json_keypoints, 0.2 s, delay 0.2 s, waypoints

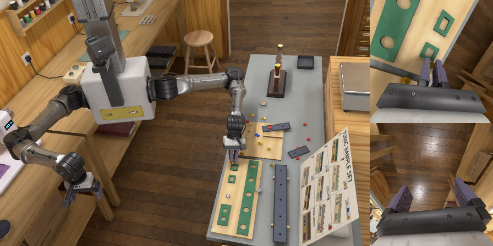R 576 -71 237, 0 0 -100, 0 -100 0, 94. L 288 515 48, 41 -13 -90, 4 -99 16, 11. Base. Camera 1348 426 1243, -74 -8 -66, 1 99 -12
{"right": {"points": [575.7, -71.1, 356.6, 575.8, -14.1, 236.6, 575.7, -128.1, 236.6]}, "left": {"points": [238.5, 531.1, 156.0, 288.3, 500.2, 50.2, 287.1, 530.4, 45.2]}, "base": [0.0, 0.0, 0.000]}

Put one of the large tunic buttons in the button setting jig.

{"right": {"points": [575.7, -71.3, 356.7, 575.7, -14.3, 236.7, 575.7, -128.3, 236.7]}, "left": {"points": [243.9, 529.3, 144.5, 293.6, 503.5, 37.9, 292.8, 523.2, 34.6]}, "base": [-0.5, 0.2, 0.000]}
